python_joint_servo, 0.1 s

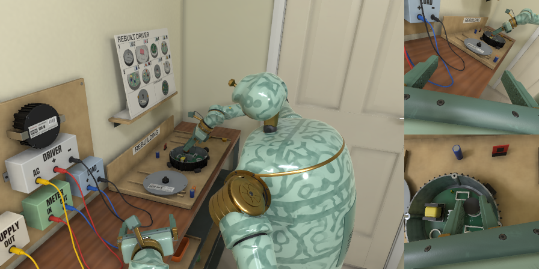R joints 113 67 -104 116 -122 55 14, 585 -267 69, 55 28 -79, 46 -89 0, 26. L joints -40 34 61 144 -69 66 -71, 329 300 147, 63 -75 -19, -75 -65 10, 110. Torso joints 201. Base. Camera -96 767 677, 46 -79 -40, -86 -51 3
right.servo_j([1.970, 1.174, -1.820, 2.020, -2.137, 0.966, 0.242])
right.gripper.move(0.026)
left.servo_j([-0.694, 0.589, 1.066, 2.513, -1.202, 1.153, -1.233])
left.gripper.move(0.110)
torso.move(0.201)
base.move(0.000, 0.000, 0.000)

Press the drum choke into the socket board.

right.servo_j([1.933, 1.172, -1.825, 2.018, -2.167, 0.935, 0.269])
right.gripper.move(0.015)
